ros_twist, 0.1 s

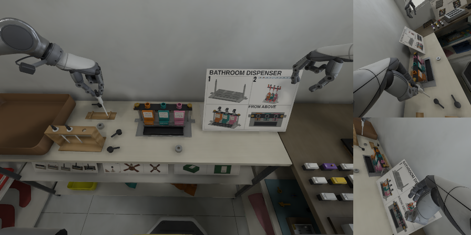R 550 -415 327, 0 0 -100, 82 57 0, 36, tips 14 24 134, 26 77 136, 7 77 135, -11 43 71. L 552 300 276, -2 1 -100, -39 92 1, 0, tips 17 -39 134, 17 -61 136, 7 -49 68, -11 -46 60. Base. Head 1 51. Camera 131 1 653, 63 1 -78, 2 -100 0

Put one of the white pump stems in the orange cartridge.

right_twist: {linear: {x: 0.000, y: 0.000, z: 0.000}, angular: {x: 0.00, y: 0.00, z: 0.00}}
right_gripper: {position: 0.037}
right_thumb: {thumb_x: 0.000, thumb_y: 0.000, thumb_z: 0.000}
right_index: {index_x: 0.000, index_y: 0.000, index_z: 0.000}
right_middle: {middle_x: 0.000, middle_y: 0.000, middle_z: 0.000}
right_ring: {ring_x: 0.000, ring_y: 0.000, ring_z: 0.000}
left_twist: {linear: {x: 0.115, y: -0.195, z: 0.003}, angular: {x: -0.03, y: -0.03, z: 0.82}}
left_gripper: {position: 0.000}
left_thumb: {thumb_x: 0.000, thumb_y: 0.000, thumb_z: 0.000}
left_index: {index_x: 0.000, index_y: 0.000, index_z: 0.000}
left_middle: {middle_x: 0.000, middle_y: 0.000, middle_z: 0.000}
left_ring: {ring_x: 0.000, ring_y: 0.000, ring_z: 0.000}
cmd_vel: {linear: {x: 0.000, y: 0.000}, angular: {z: 0.00}}
head: {pan: 0.00, tilt: 0.00}
